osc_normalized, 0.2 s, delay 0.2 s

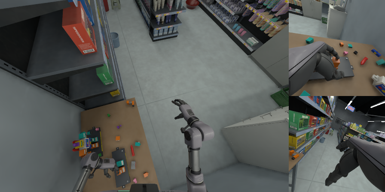R 403 -213 330, 31 29 -90, 93 8 35, 96, tips 15 -12 123, 26 105 124, 5 106 125, -16 106 122, -40 102 103. L -19 225 99, -72 -23 -66, -40 91 13, 28, tips 15 -17 125, 23 -76 126, 5 -44 74, -11 -40 66, -27 -38 60. Base. Head 0 66. Camera 219 0 980, 41 0 -91, 0 -100 0

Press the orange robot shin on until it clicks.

[0.000, 0.000, 0.000, 0.000, 0.000, 0.000, -1.00, 0.000, 0.000, 0.000, 0.000, 0.000, 0.000, 0.000, 0.000, 0.000, 0.000, 0.000, 0.000, 0.000, 0.000, 0.000, 0.001, 0.001, -0.030, 0.020, 0.006, 0.000, 0.42, 0.000, 0.000, 0.000, 0.000, 0.000, 0.000, 0.000, 0.000, 0.000, 0.000, 0.000, 0.000, 0.000, 0.000, 0.000, 0.000, 0.000, 0.000, 0.000, 0.000]
